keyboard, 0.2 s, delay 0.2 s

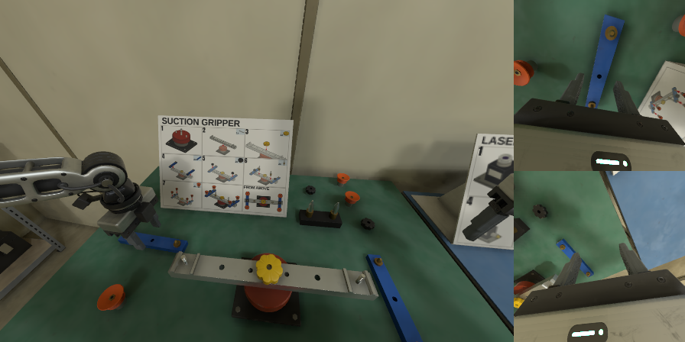R 434 283 165, 0 100 0, 92 0 -40, 70. L -287 406 256, 0 100 0, 16 0 99, 55. Base. Head 5 38. Camera 454, 0 61 79, 100 0 0

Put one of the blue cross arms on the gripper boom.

L> f7
